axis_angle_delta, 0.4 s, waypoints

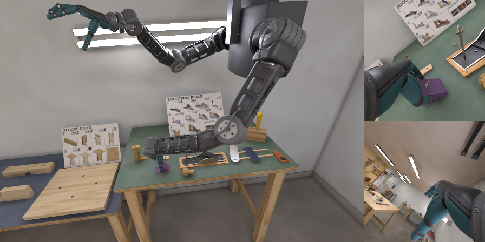R 720 126 698, 75 34 -57, 52 24 82, 96, tips 15 -12 123, 21 106 124, 4 106 125, -13 107 122. L 489 85 43, 0 0 -100, 0 100 0, 26, tips 15 -18 124, 16 -74 125, 6 -44 64, -10 -41 57. Base. Camera 415 791 680, -7 -88 -47, -99 11 -5

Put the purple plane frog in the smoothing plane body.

right position: 0.0 0.0 0.0; thumb: 0.0 0.0 0.0; index: 0.0 0.0 0.0; middle: 0.0 0.0 0.0; ring: 0.0 0.0 0.0
left position: 0.1 0.0 0.3; gripper: 1.1; thumb: 0.3 -4.0 -1.4; index: 0.5 4.1 -1.6; middle: 0.0 0.0 -0.1; ring: 0.0 -0.2 -0.2
base: 0.0 0.0 0.0
